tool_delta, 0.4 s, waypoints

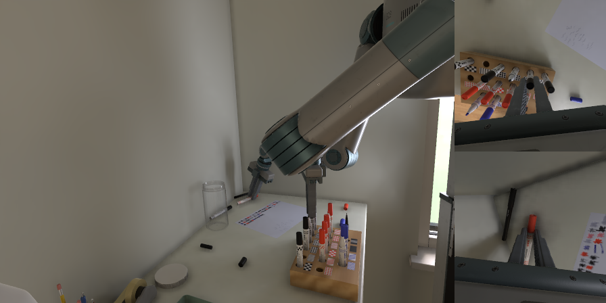R 84 509 1303, -33 92 23, 59 39 -71, 16. L 244 400 842, 0 100 0, 12 0 99, 16. Base. Camera 530, -2 21 98, 100 8 0

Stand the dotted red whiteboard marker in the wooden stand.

R502503500500500500494 L500499502500500500494
